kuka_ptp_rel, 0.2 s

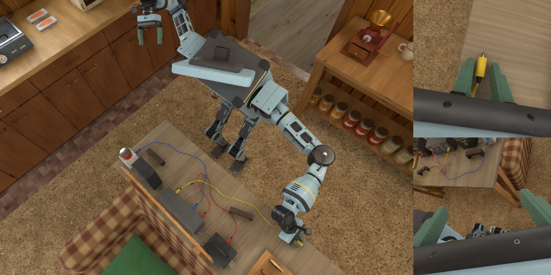R joints 103 125 -19 122 -28 83 13, 229 -369 367, 58 48 -66, 35 -88 -33, 110. L joints 97 84 -74 86 -129 88 93, 434 728 16, 0 61 -79, 100 -1 -1, 25. Torso joints 400. Base. Camera 765 553 1308, -31 -34 -89, -67 74 -5

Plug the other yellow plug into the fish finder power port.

R: PTP_REL {A1 0.00, A2 0.03, A3 0.07, A4 0.02, A5 0.04, A6 0.01, A7 0.04}
L: PTP_REL {A1 0.01, A2 -0.05, A3 0.02, A4 -0.16, A5 0.12, A6 0.07, A7 -0.16}
L: GRIP(0.1)
